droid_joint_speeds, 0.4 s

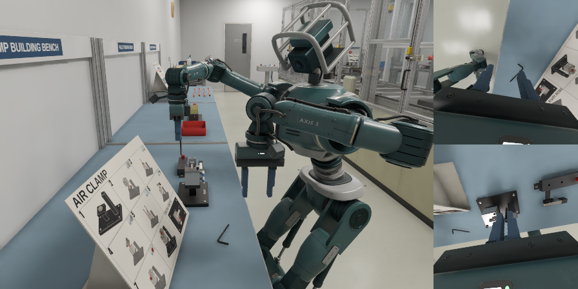R joints 117 16 -109 75 -62 87 66, 513 -64 212, 0 0 -100, -21 -98 0, 8. L joints 118 76 -104 114 101 -99 -64, 383 358 180, 1 0 -100, 98 -21 1, 50. Torso joints 337. Base. Camera 661 1001 517, -25 -92 -30, -97 26 0

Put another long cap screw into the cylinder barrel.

[-0.07, -0.22, 0.02, -0.03, -0.01, -0.09, 0.18, 1.00, 0.00, 0.00, 0.00, 0.00, 0.00, 0.00, 0.00, 0.55, 0.000, 0.000, 0.000, 0.000]
